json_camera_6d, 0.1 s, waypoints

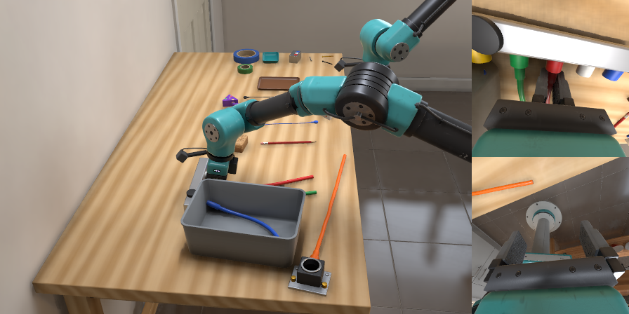R 387 -158 1450, 4 84 54, 29 -53 80, 94. L -51 77 1394, -9 80 59, 13 -57 81, 12. Camera 846, -4 -84 -54
{"right": {"position": [0.387, -0.158, 1.450], "rotation": [-0.956, -0.125, 0.265, 0.290, -0.532, 0.796], "gripper": 0.094}, "left": {"position": [-0.051, 0.077, 1.394], "rotation": [-0.988, -0.149, 0.049, 0.126, -0.574, 0.809], "gripper": 0.012}}

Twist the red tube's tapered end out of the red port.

{"right": {"position": [0.387, -0.158, 1.450], "rotation": [-0.959, -0.119, 0.258, 0.280, -0.535, 0.797], "gripper": 0.094}, "left": {"position": [-0.045, 0.076, 1.395], "rotation": [-0.980, -0.171, 0.103, 0.133, -0.174, 0.976], "gripper": 0.000}}
